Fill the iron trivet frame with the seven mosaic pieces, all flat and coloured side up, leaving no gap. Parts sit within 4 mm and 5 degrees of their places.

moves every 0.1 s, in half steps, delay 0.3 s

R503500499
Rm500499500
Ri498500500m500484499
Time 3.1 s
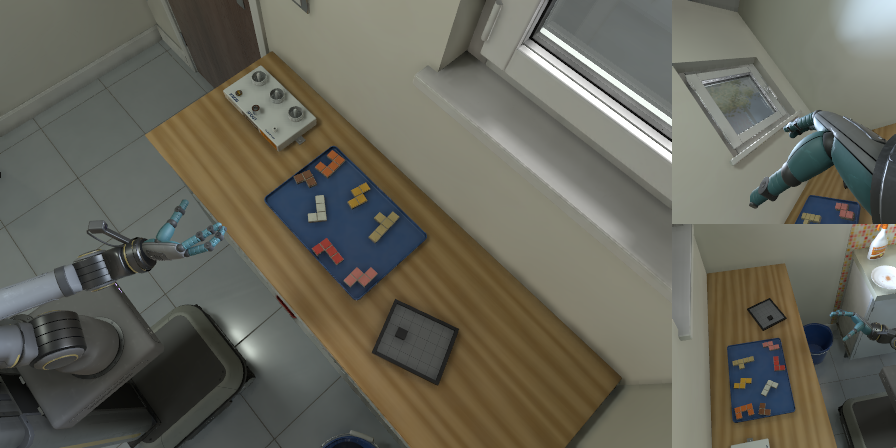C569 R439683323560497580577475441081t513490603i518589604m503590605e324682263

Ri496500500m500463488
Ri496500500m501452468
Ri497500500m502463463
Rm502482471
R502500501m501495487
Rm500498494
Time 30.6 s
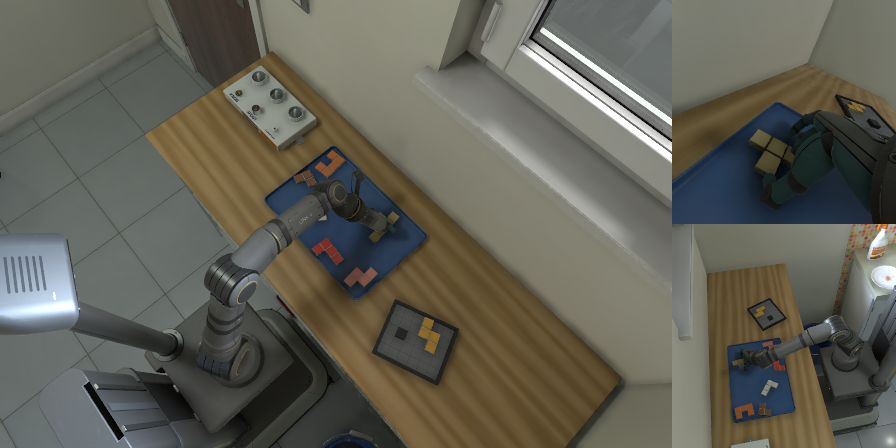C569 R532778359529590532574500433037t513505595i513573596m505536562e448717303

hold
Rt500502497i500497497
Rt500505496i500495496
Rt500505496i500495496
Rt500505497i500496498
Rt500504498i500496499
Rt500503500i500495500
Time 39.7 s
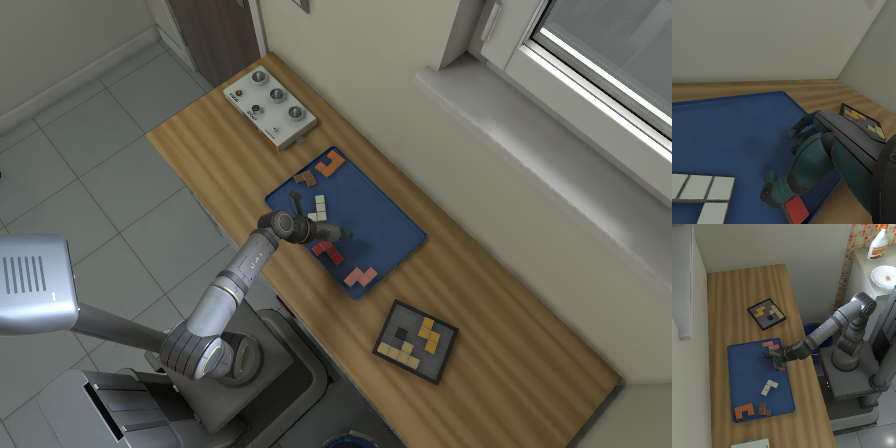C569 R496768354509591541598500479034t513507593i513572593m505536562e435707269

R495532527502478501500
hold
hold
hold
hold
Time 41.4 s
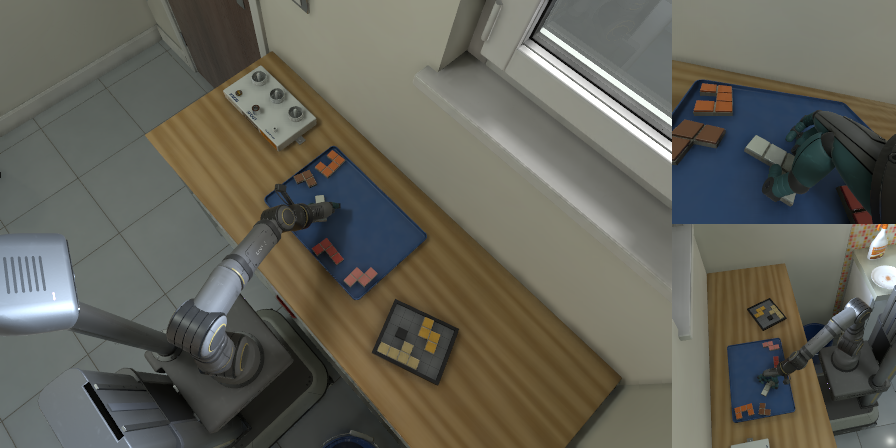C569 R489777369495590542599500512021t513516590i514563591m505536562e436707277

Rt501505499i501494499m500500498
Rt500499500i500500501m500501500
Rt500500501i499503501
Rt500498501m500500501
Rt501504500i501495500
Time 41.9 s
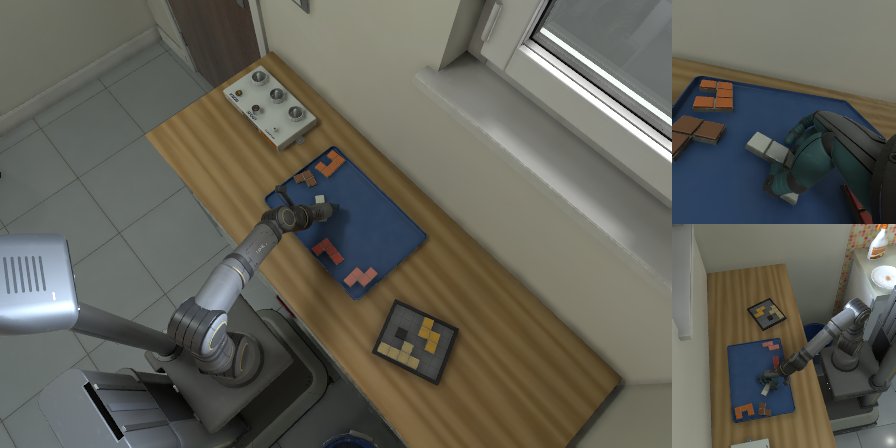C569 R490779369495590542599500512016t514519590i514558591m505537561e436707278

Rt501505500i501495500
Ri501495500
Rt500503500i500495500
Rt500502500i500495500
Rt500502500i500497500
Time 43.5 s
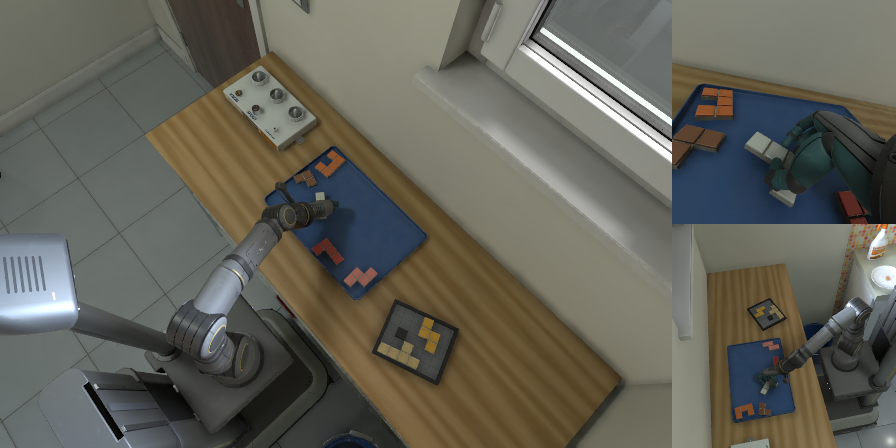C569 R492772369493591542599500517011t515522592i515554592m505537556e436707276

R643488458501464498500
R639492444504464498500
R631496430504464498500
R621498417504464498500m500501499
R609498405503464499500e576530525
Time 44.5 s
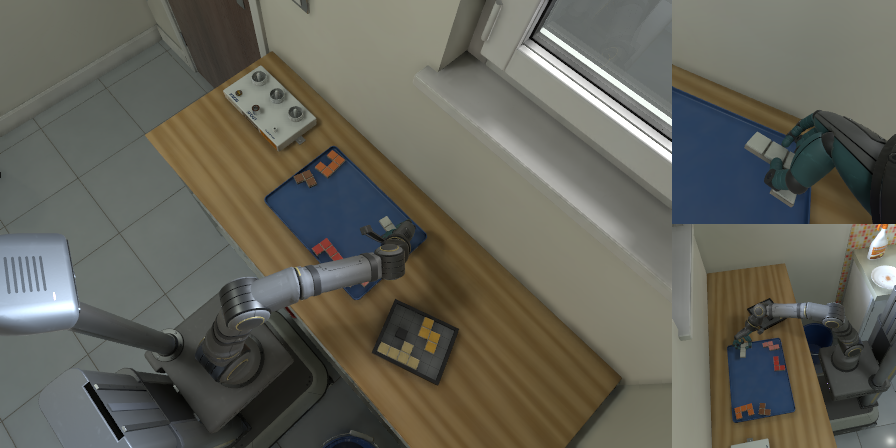C569 R541766343474590533579500562012t515522592i515554592m505538553e459715290

R528500358500464500500
R512502357500464500500
R495508359500462500500
R484520376500466500500
R481540409500470500500
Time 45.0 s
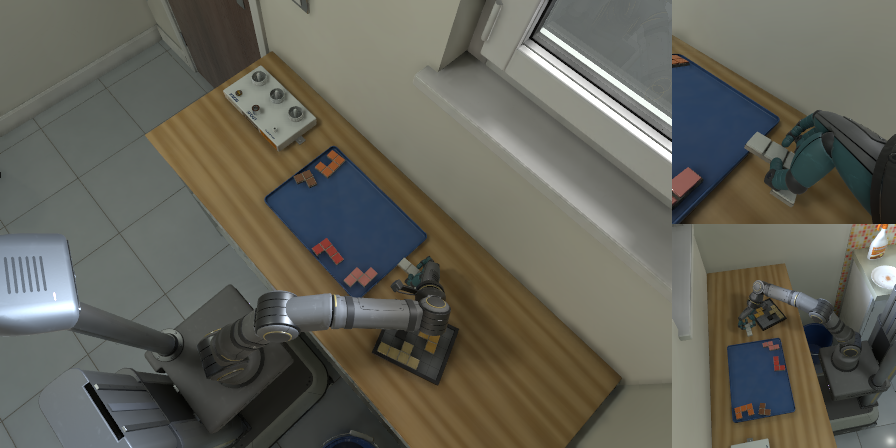C569 R550766315466591526561500580012t515522592i515554592m505538553e474722283

R485544444499478502500
R491532473
hold
hold
hold
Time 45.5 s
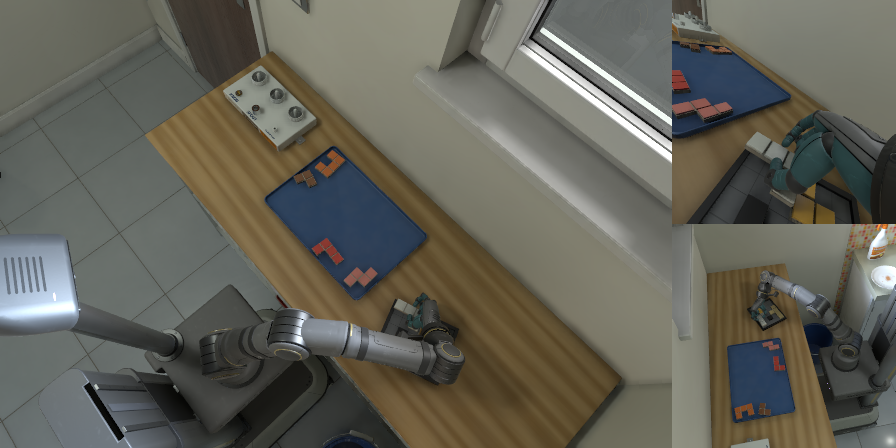C569 R547773296462590519544500590012t515522592i515554592m505538553e479726276

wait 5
R499500502
hold
hold
hold
R502502501498494499500
R503504502498490499500
R503508502
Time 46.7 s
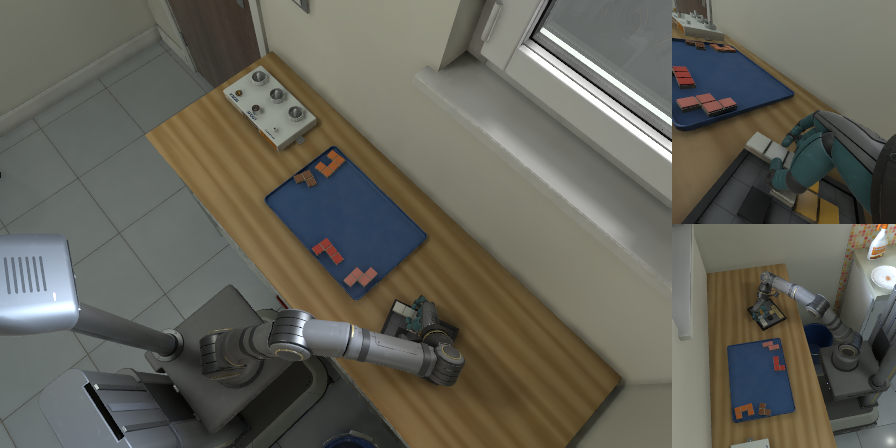C569 R546773296462590518543500590012t515522591i515554592m505538553e479726276

R503510502
R502510501
R502510501
R501508498
R501506498
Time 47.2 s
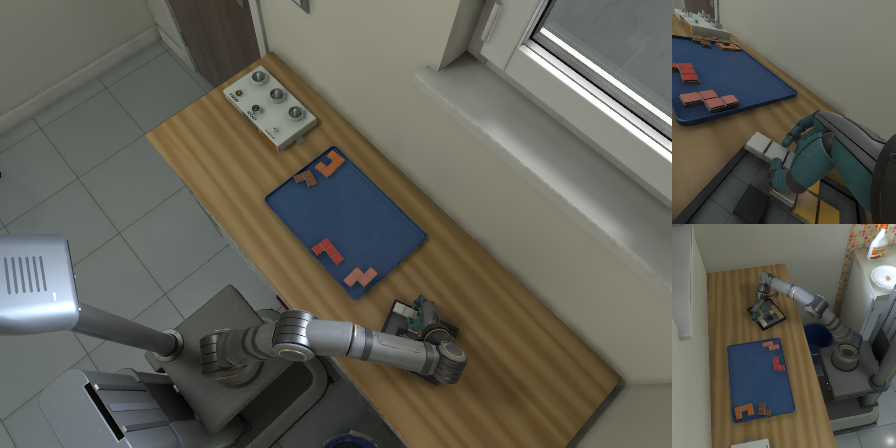C569 R547775296461591516539501592012t515522591i515554592m505538553e480728277

R501506498
R502508501
R502508501
R503506499
hold
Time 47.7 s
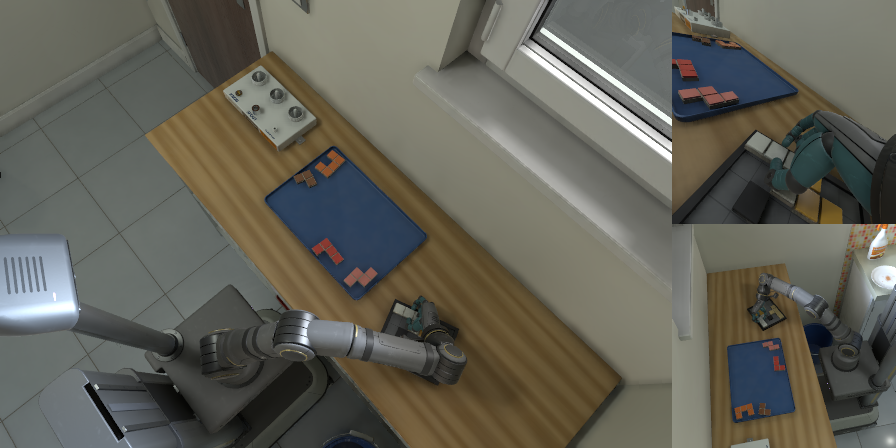C569 R547776296461591516539501592012t515522592i515554592m505538553e481728277

hold
R500504500
hold
R500502500
hold
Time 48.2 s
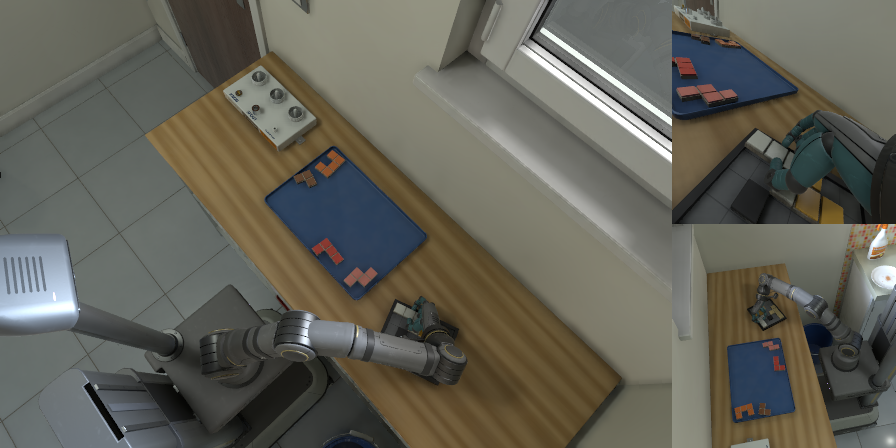C569 R547777296461591516539500592012t515522591i515554592m505538553e481729276

R500500500
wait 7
Rt499508496i501492496
Rt500502499i501497499
Rt500499500i500501500
Rt500498500
Rt500497500i500503500
Rt500497500i500503500
Rt499494500i499508499m500499503
Rt499497499i499506499m500500505
Rm500500506
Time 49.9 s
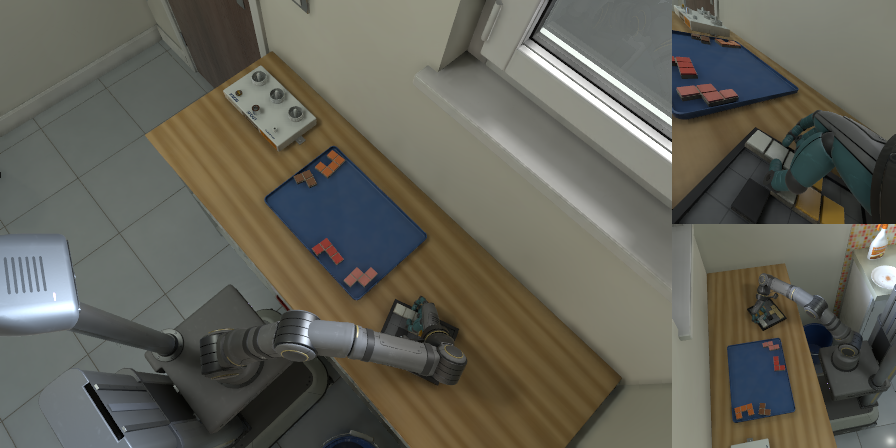C569 R547777296461591516539501592016t515519591i515556592m505538553e481729276

Rm500500505
R500494500m500500504
R499474502500504500500m500499504
R492452509500508500500
R468442530500518500500
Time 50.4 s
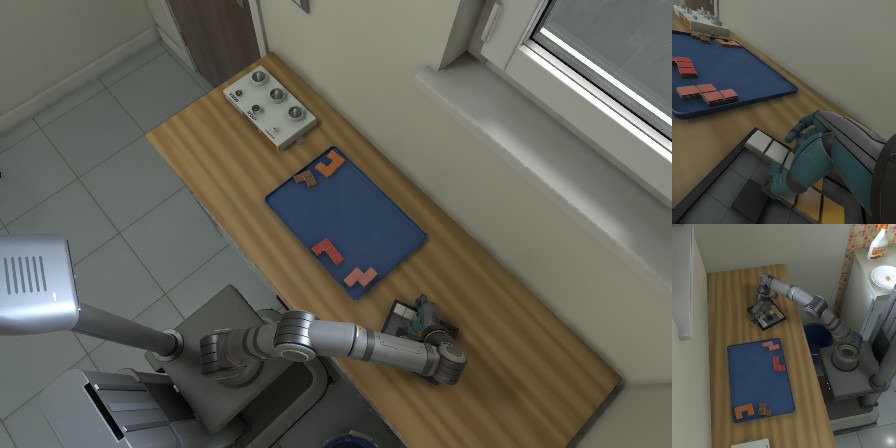C569 R547777296461591516539501592021t514516590i514562591m505537560e481728276

R442446554500526500500
R418462574501532498500
R404482585501534498500
R400500587500534500500
R405516583502532501500
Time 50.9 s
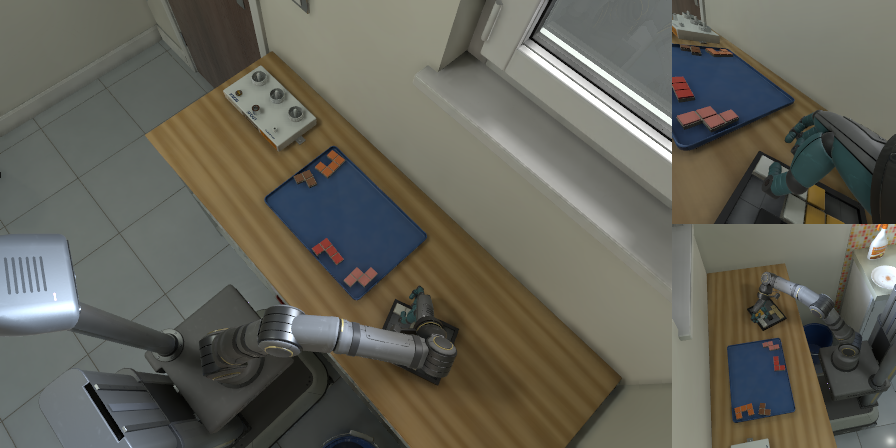C569 R540768303464591521551500586021t514516590i514562591m505536562e469718279

R424534566502528501500
R449546546499520502500
R474538524499512502500
hold
hold
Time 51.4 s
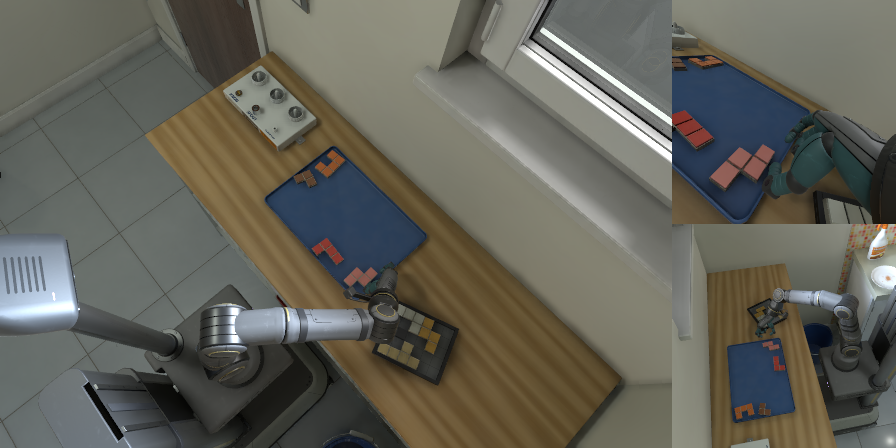C569 R522771319470591529569500573021t514516590i514562591m505536562e446708275

hold
R500500500
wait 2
R502498501t500501500
R502486501496498495500t500505500i500495500
R503470499488494488500
R508452491480488476500i501495500
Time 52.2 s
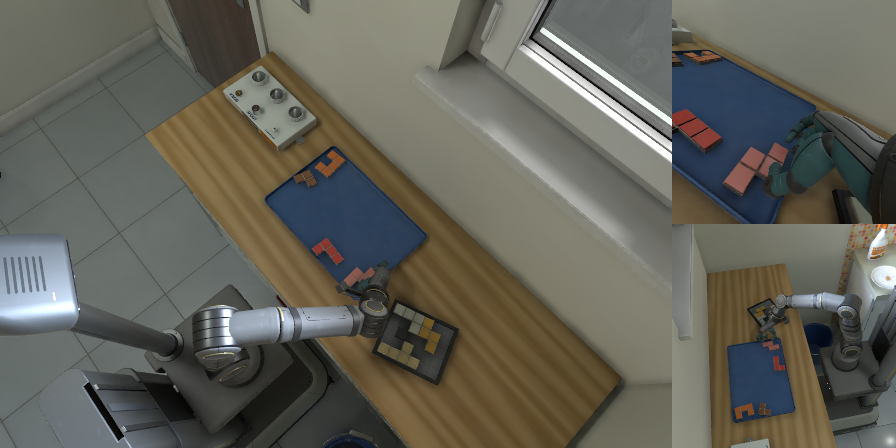C569 R521774320470591530570500571021t514516590i514562591m505536562e445708275

R517444480470484465500t500503500i501495500
R529454464463478457500i500495500
R538470448459476452500t500502500i500495500
R546486439459476447500t500502500i500495500
R549498434462476447500t501503500i501495500
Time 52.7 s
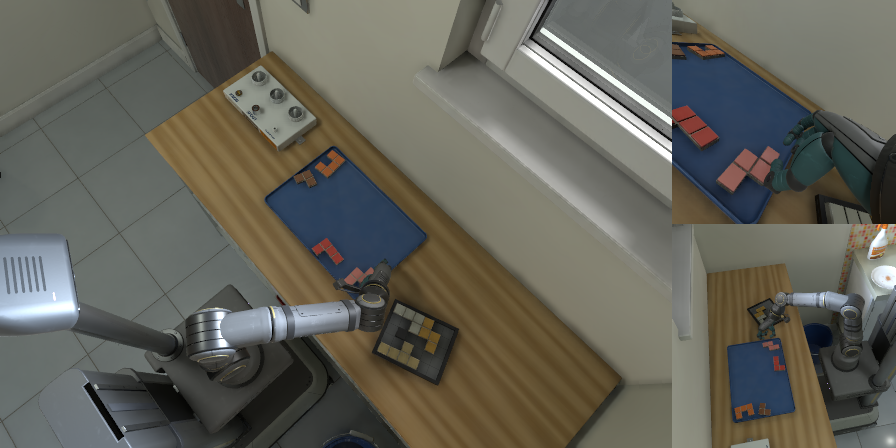C569 R523767318482597516565499576012t514521591i515556591m505536562e441707273

R545514438465476446500t501504500i501495500
R538528446468476448500i501495500
R525538463473480456500t500504500i500495500
R512540479480486467500i500495500
R504528493489492479500t500503500i501496500
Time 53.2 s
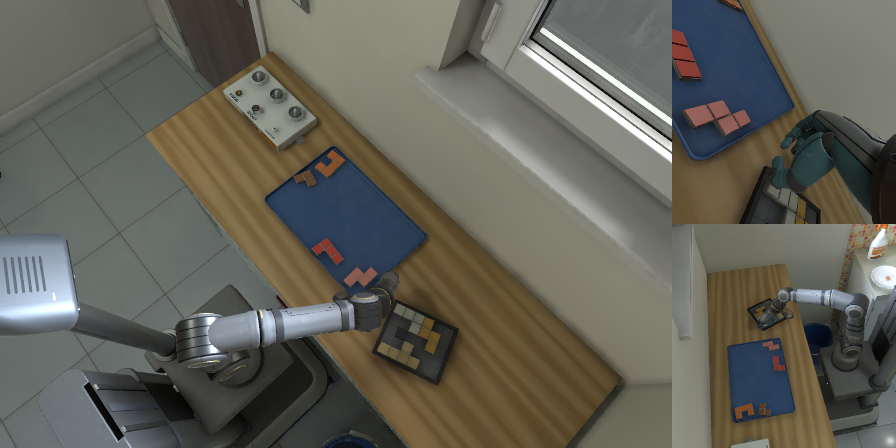C569 R533765305519598490551499586005t515525591i516549592m505536562e438707271

R501516498t500504500
Rt500505500i500498500
Rt500505500
Rt500505500
Rt500505499
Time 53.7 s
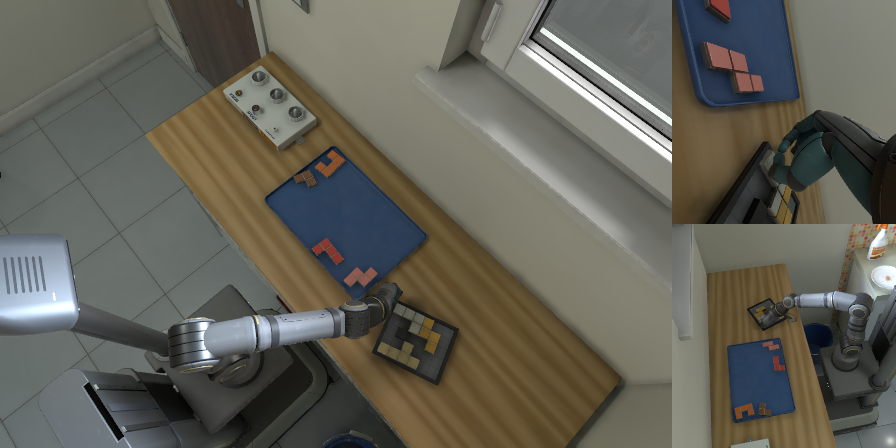C569 R536771301538591482543500590000t515530591i517543592m505536562e435707269

Rt500502498i501497498m500500499
Rt500502498m500500498
Rm500500497
Rm500500497
hold
Rm500500498
R514506497
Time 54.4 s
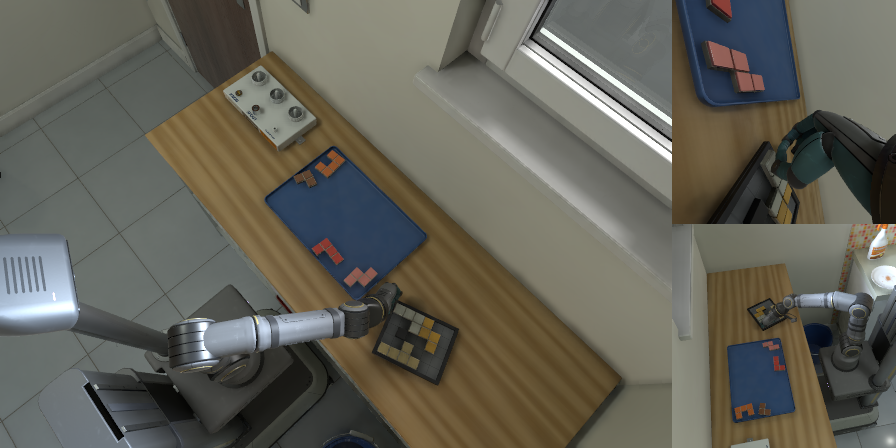C569 R536771301538591482543500590000t514533590i517542592m506536559e435707269

R533516488
R543522484
R532522486
R516518493t500502499
Ri500498499
R500502500t500501499
